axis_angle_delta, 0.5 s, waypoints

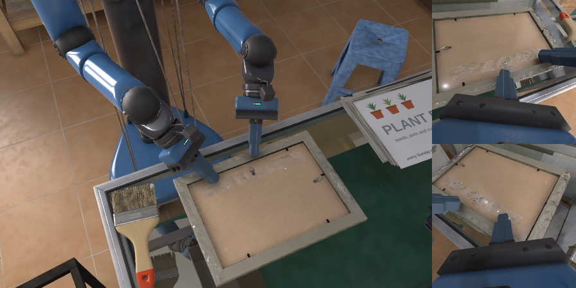R 598 -1 30, 60 44 -67, 64 -76 8, 0. L 572 117 34, 68 -32 -67, -43 -90 -1, 0. Camera 969 -145 772, -51 21 -84, 39 92 0

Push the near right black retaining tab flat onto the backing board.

right position: -0.1 -0.2 -1.2; rotation: -0.42 0.91 0.01 0.6; gripper: 0.0
left position: -0.2 0.0 -1.8; rotation: 0.30 0.95 -0.05 2.3; gripper: 0.0
